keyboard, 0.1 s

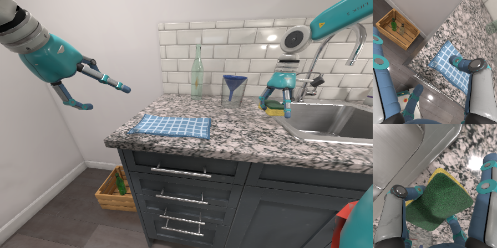R 327 161 447, -1 100 1, -99 -1 12, 39, tips 0 -26 122, 90 0 113, 0 26 122, -88 0 115. L -232 71 316, 10 77 64, 11 -64 76, 66, tips 0 40 123, 96 0 108, 0 -39 123, -96 0 109. Camera 225, 0 46 89, 100 0 0

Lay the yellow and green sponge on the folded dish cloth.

R> a7 s1 x16 index -2 0 1 ring 1 0 1
